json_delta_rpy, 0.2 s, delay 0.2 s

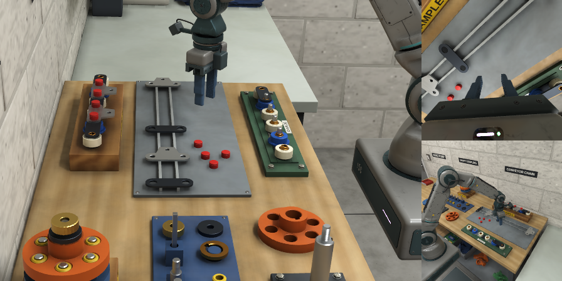R 505 -232 69, 0 0 -100, -55 -84 1, 43. Base. Camera 643 1259 698, -9 -89 -44, -100 8 5

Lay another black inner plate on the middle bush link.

{"arm": {"position": {"x": 31.4, "y": 19.9, "z": -11.1}, "rotation": {"roll": -0.1, "pitch": 0.2, "yaw": 11.0}}}
